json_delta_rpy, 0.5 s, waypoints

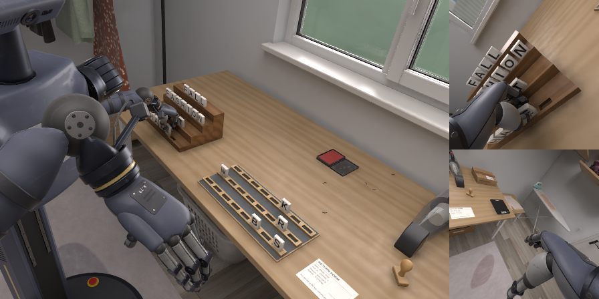R 513 -203 1225, 0 0 -100, 100 0 0, 96, tips 15 -12 123, 21 106 124, 4 106 125, -13 107 122, -28 104 102. L 32 668 816, -12 13 -98, -53 -85 -5, 7, tips 15 -35 125, 24 -57 126, 6 -57 125, -11 -43 56, -22 -42 51. Base. Camera 680 -490 1646, -26 78 -58, 93 36 8

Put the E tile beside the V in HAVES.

{"right": {"position": {"x": 0.4, "y": 0.4, "z": -0.1}}, "left": {"position": {"x": -5.0, "y": 2.5, "z": -11.6}, "rotation": {"roll": -5.1, "pitch": -8.0, "yaw": 0.3}, "grip": 0.00, "thumb": {"thumb_x": 1.9, "thumb_y": -15.2, "thumb_z": -5.1}, "index": {"index_x": -1.9, "index_y": 8.4, "index_z": -2.9}, "middle": {"middle_x": -0.1, "middle_y": 6.4, "middle_z": -3.1}, "ring": {"ring_x": 0.6, "ring_y": 0.5, "ring_z": -0.1}, "little": {"little_x": 0.6, "little_y": 0.5, "little_z": -0.1}}, "base": {"forward": -0.1, "left": 0.2, "turn_left": 0.0}}
